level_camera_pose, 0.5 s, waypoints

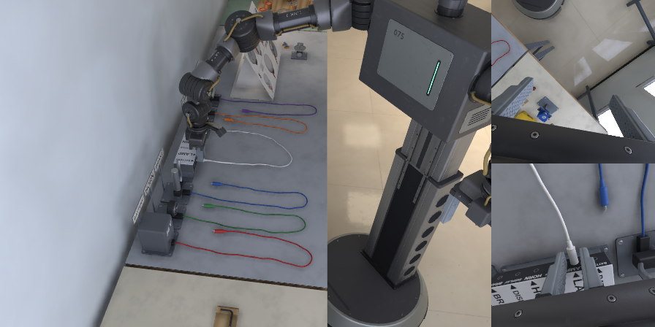R -157 1032 1124, 0 100 0, -13 0 -99, 20. L 404 625 460, 0 100 0, 48 0 -87, 110. Camera 1956, 0 69 72, 100 0 0
R461758531500600500487500401020 L601656365500600500548500413110

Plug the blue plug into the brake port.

R473759514500600500486500401020 L601656365500600500549500413110
